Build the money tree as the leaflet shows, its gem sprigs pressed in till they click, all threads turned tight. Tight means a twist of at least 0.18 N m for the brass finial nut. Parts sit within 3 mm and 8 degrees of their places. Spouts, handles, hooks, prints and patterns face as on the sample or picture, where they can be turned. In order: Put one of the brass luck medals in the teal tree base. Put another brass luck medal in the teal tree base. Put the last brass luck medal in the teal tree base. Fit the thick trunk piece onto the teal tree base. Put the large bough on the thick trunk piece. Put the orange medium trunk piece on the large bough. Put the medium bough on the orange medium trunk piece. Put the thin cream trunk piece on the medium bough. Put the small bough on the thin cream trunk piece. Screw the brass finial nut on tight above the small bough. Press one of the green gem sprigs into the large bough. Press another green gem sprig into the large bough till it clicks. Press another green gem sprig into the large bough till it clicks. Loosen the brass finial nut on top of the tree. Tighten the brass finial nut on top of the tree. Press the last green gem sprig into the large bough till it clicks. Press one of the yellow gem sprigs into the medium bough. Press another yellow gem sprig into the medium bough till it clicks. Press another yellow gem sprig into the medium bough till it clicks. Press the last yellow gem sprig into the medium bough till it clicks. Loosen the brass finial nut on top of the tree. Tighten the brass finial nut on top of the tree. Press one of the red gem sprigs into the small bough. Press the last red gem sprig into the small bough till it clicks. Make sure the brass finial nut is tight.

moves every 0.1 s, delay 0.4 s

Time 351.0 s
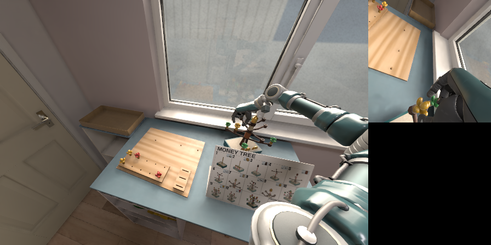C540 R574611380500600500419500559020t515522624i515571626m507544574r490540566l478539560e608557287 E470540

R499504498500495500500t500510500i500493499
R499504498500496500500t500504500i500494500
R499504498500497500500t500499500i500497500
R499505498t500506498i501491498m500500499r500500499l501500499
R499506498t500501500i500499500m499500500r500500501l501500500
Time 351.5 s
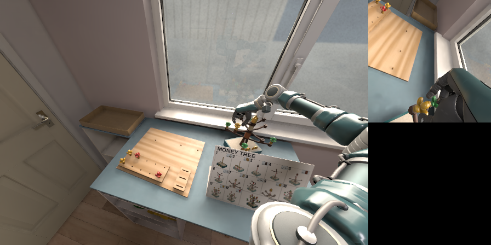C540 R574611380499600500417499556014t515526624i515567626m507544574r490540566l478539560e608557288 E470540

R500506497t501504499i501494498r499500500
R500508497t501507498i501491497m500500497r500501498l500500498
R500509497t501511497i502487496r500500497
R500509497r500500497
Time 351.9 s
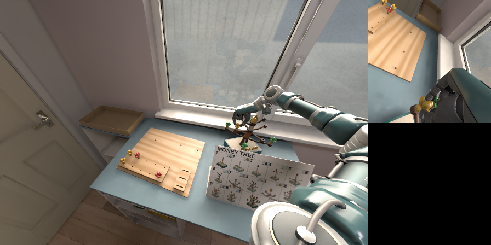C540 R574614380499600500415499552006t515531624i515561626m507544574r490540566l479539559e607557289 E470540

Rt502513496i503485495m500500497r500500497l501500497
Rm500500497r500500497
R500509498499500499500t502512497i502486496m500500497
Rt502513496i502484494m500500497r500500497l500500498
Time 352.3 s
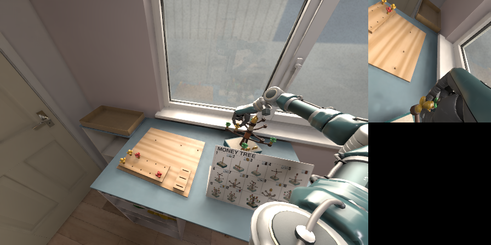C540 R574614380499600501415498552005t514532624i516560625m506544572r490540564l479540558e608557289 E470540

R500510497t503521492i504477490m500500497l500500498
R501512498m500500497r500501497l500500498
R501513499t503520493i504478491m500500497l500501498
R501515499
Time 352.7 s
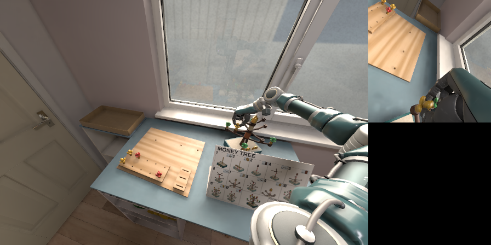C540 R574614380499600501415498553004t515533623i516560625m506544569r490540561l479540555e608557290 E470540

R501516499
R501517499t503519493i504479491m500501498r499501499l500501499
Rt503518494i504479492
R501517498i503480492l500501499
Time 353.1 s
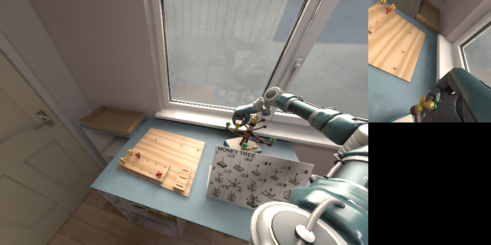C540 R575615381498600502415498552004t514533623i516560625m507544565r490541558l479540553e608558290 E470540

Rt502519494i503479492r500502499
Ri502478491
R500515498
R498512496t499511496i500485494m500499503r500499502l500499501
